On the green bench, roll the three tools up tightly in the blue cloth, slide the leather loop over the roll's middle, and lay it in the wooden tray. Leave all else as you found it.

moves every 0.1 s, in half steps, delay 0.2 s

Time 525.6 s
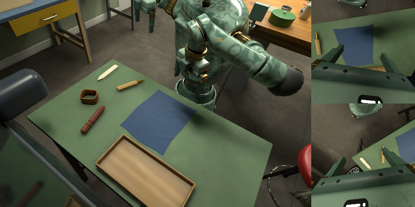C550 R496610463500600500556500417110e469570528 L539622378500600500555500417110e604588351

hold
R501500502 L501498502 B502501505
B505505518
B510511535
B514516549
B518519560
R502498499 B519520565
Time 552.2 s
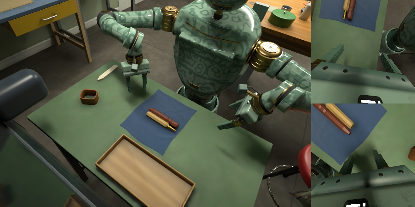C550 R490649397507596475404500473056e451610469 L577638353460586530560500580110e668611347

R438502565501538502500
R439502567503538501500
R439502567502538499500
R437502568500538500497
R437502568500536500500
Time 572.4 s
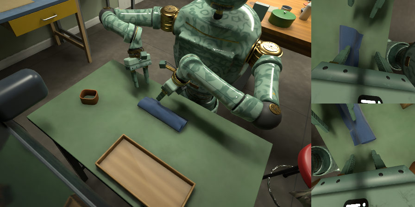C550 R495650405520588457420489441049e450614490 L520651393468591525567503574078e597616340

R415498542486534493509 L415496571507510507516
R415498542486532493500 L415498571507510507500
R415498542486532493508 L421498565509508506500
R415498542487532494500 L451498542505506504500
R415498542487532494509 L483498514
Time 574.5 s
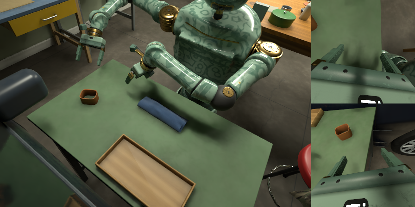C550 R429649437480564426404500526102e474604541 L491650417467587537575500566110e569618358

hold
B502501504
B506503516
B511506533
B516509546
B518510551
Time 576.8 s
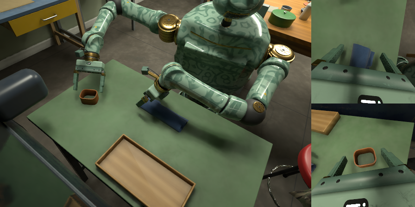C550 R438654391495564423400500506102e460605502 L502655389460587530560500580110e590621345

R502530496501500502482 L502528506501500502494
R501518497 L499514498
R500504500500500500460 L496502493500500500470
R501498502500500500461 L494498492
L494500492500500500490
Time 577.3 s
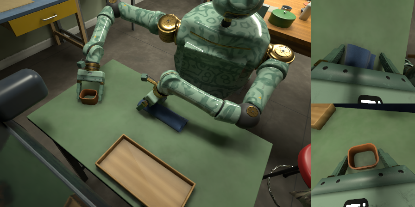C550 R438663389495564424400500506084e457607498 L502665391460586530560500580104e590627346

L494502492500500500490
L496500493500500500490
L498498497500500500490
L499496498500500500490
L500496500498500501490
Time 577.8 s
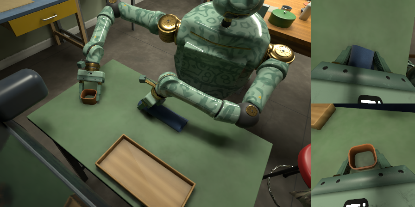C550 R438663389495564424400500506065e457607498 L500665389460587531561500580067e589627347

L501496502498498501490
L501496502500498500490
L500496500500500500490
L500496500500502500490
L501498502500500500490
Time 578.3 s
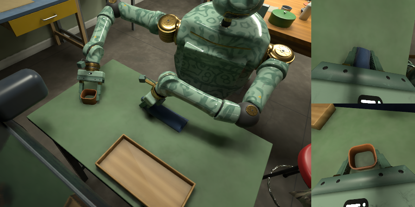C550 R438663389495564424400500506065e457607498 L500664389460587530560500580039e589626347

L501498502500500500490
L502500499500500500490
L502498499500500500491
L500498500500500500491
L501500502500500500495
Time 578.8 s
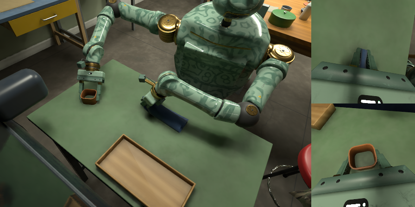C550 R438663389495564424400500506065e457607498 L500664389460587530560500580017e589626347

hold
L501502502
hold
hold
R500460500 L501502502500500500490
R504426502501504494500
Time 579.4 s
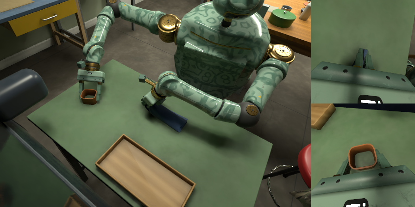C550 R438663389495564424400500506065e457607498 L500664389460587530560500580005e589626347

R527438508508520468500
R551468512515538440500
R560484515521550426500
R563486516523552427500 L501500502
R565488515527554429500 L501494502
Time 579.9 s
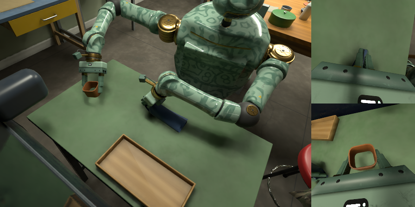C550 R445651391501571429407527526065e459605500 L500664389460586530560500580004e589626347

R565490515530558432500 L501488502
R568494515532560436500 L498482501
R568496515536560438500 L500482500
R567500513538562441500 L501482502
R568504512540564445500 L501484502
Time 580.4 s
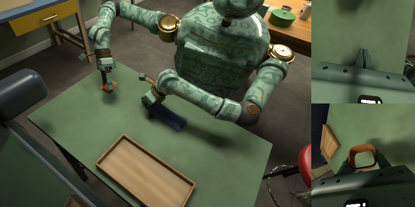C550 R462649395516582445464556574065e457605497 L500661389460587530560500580004e589624347

R567504513542566448500 L501488502
R567506513544566451500
R565508512548568456500
R564508510547564462500
R554508498531540477500
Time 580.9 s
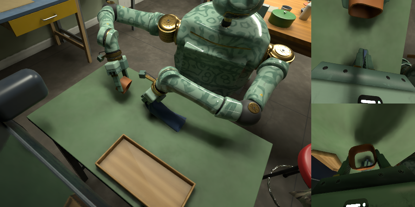C550 R480650398530589465538522590065e454608490 L500659389460587530560500580004e589623346

R541510485
R522508486
hold
hold
hold
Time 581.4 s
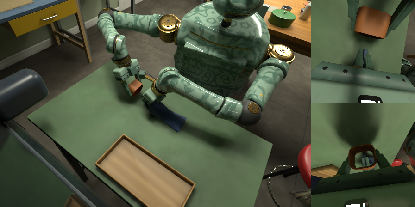C550 R490653397535590474560500580065e450612480 L500659389460587530560500580004e589623346

hold
hold
L500498500
R498498501
hold
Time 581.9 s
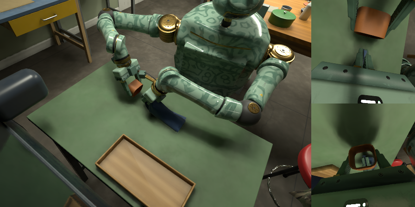C550 R490653397535590474560500580065e450612480 L500659389460587530560500580004e589623346

hold
hold
hold
hold
hold
hold
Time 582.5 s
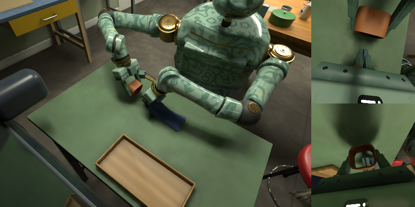C550 R490653397535590474560500580065e450612480 L500659389460587530560500580004e589623346

hold
hold
hold
R501500502
hold
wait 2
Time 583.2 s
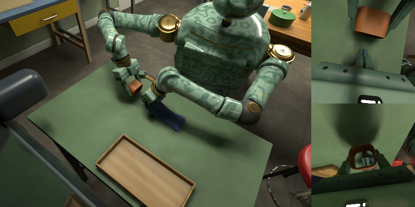C550 R490653397535590474560500580065e450612480 L500659389460587530560500580004e589623346

hold
hold
hold
hold
hold
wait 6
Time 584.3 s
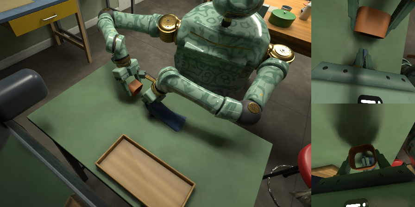C550 R490653397535590474560500580065e450612480 L500659389460587530560500580004e589623346

hold
hold
hold
hold
hold
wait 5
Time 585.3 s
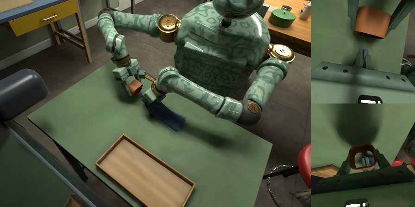C550 R490653397535590474560500580065e450612480 L500659389460587530560500580004e589623346

hold
hold
hold
hold
hold
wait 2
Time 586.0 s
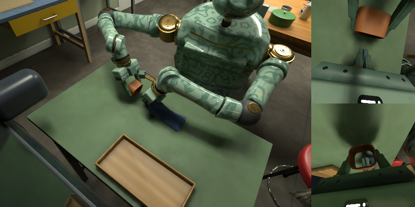C550 R490653397535590474560500580065e450612480 L500659389460587530560500580004e589623346

hold
hold
hold
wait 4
R515498490e496498486
R530500480
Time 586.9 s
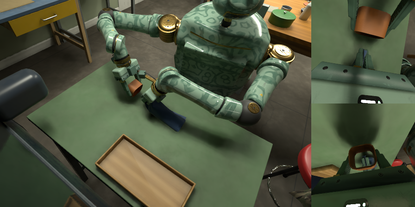C550 R490653397535590474560500580065e450612480 L500659389460587530560500580004e589623346

R531504477 L502498499
R525512483
R513516491
R508520497498500497500
R509516496491502489500
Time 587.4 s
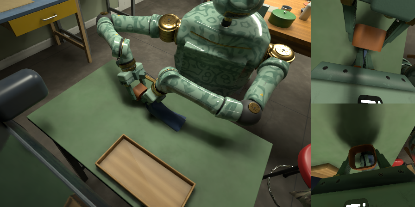C550 R496655392535590474560500580065e449614473 L500659389460587530560500580004e589622346

R512508492485500481500
R515500490482500476500
R515498490481500474500
R508498494486500483500
R503498498
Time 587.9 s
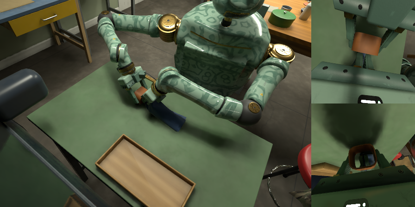C550 R499657390547581465560500580065e450615477 L500659389460587530560500580004e589622346

hold
hold
hold
hold
hold
hold
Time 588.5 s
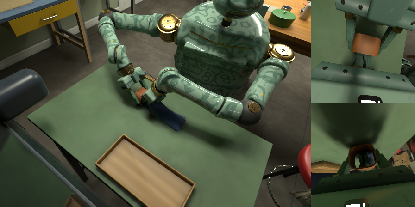C550 R499657390551577461560500580065e450614480 L500659389460587530560500580004e589622346

hold
hold
hold
hold
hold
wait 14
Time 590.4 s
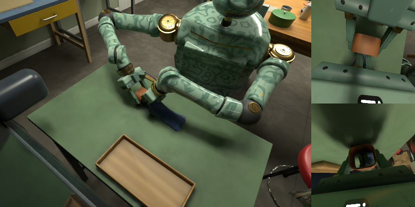C550 R499657390551577461560500580065e450614480 L500659389460587530560500580004e589622346

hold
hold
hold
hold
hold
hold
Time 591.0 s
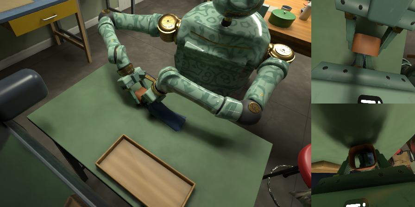C550 R499657390551577461560500580065e450614480 L500659389460587530560500580004e589622346

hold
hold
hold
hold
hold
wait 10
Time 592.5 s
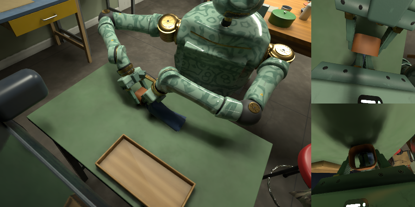C550 R499657390551577461560500580065e450614480 L500659389460587530560500580004e589622346

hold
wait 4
R502506499 L501508502
R503512498 L501516502
R503516498 L500522500
R503514498 L501522502500500500512
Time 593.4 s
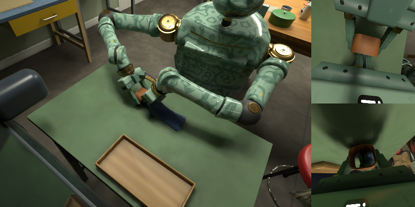C550 R499659389551577462560500580065e450614480 L500660389460587530560500580004e589623347

L501516502
R502500499
hold
L502498499
L505490497
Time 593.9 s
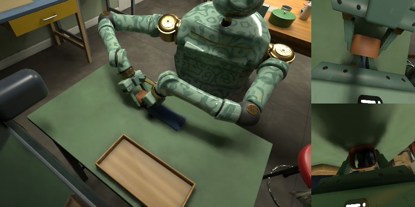C550 R500661389551577462560500580065e450615479 L500663389460586530560500580016e589625347

L509480496e504496492
L517462489e510484486
L527448482500500500512e520476480
R504498499 L542444472
R509500499 L556456465499500498540
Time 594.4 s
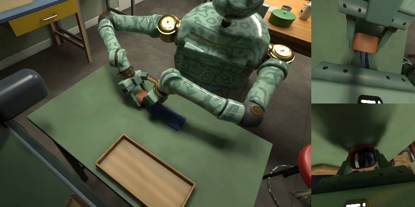C550 R500661389551577461560500580065e450616479 L502658387460586530560500580016e591624345

R512500497 L568472455496500493533
R512500497 L577488449492500488540
R511498498 L577506449488500482500
R509498499 L566524454486500478504
R506498498 L541546471489500483500
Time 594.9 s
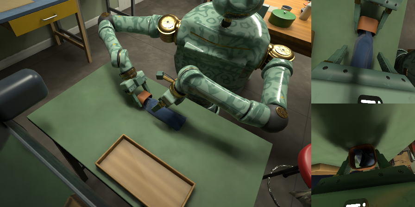C550 R502661388551577461560500580065e450617477 L519650376464590526560500580096e604616337

L518562488
L506562498
L503546501500502500474
L503524498
L503508498500500500477
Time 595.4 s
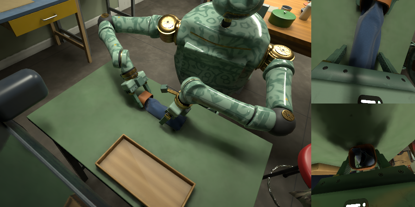C550 R503661388551577461560500580065e450617476 L526663370473594521560500580080e609618334

L505500497
L505500497
hold
hold
hold
